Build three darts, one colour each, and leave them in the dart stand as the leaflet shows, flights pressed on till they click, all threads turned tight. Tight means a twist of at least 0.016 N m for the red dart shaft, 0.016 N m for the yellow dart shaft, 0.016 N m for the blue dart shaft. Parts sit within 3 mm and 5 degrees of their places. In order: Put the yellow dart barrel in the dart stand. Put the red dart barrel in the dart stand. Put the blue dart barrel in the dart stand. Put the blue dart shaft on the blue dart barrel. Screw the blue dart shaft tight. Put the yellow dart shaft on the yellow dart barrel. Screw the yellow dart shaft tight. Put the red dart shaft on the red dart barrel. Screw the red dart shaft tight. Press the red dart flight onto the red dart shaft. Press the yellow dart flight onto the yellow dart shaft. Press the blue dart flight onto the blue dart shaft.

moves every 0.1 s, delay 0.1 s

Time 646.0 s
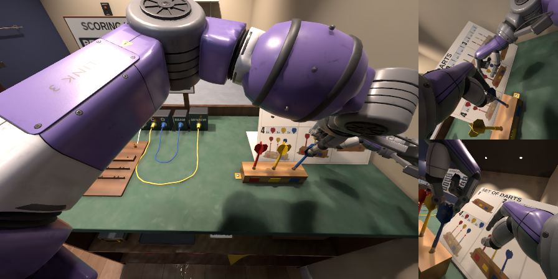C542 R589574337447573544468435569009t515529624i515565625m507544574r490540566e604569232 L572567318492598518431507428000t516463624i517447626m507455563r490457556e486507311 E523542

L494500504497500495500e485499506
L493499505497500494500
L493499504497500495500
L495499503497500496500
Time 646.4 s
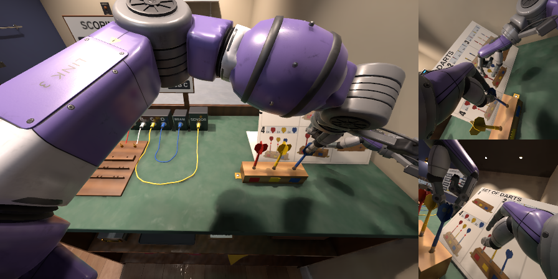C542 R589574336447573544468436569009t515529624i515565625m507544574r490540566e604569231 L570566319499599514431509428000t516463624i517447626m507455563r490457556e481507313 E523542

L497500502498500497500
L499501501
hold
hold
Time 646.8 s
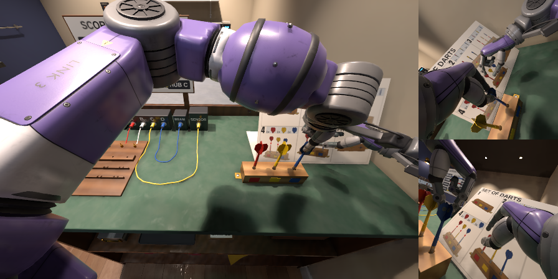C542 R589573336447573544468435569009t515529624i515565625m507544574r490540566e604569231 L569566320503599511432510427000t516463624i517447626m507455563r490457556e477508314 E523542

L501501500500500501500
hold
hold
hold
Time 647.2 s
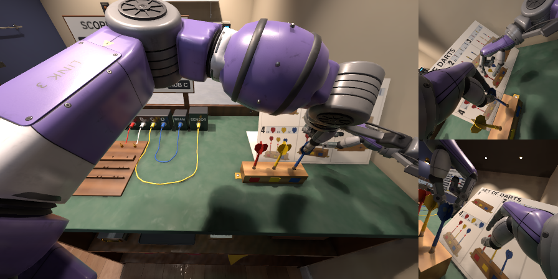C542 R589574336447573544468435569009t515529624i515565625m507544574r490540566e604569231 L569567320502599511432509427000t516463624i517447626m507455563r490457556e478508314 E523542

Lt502492498i501509497
Lt499500500i500501500
Lt500501500i500499500
Lt500501500i500499500
Lt501502500i500498500
Lt501503500i500497500
Lt500509500i499488499m500502503r500502504
L501500500t499512500i498486499m500501503r500503506
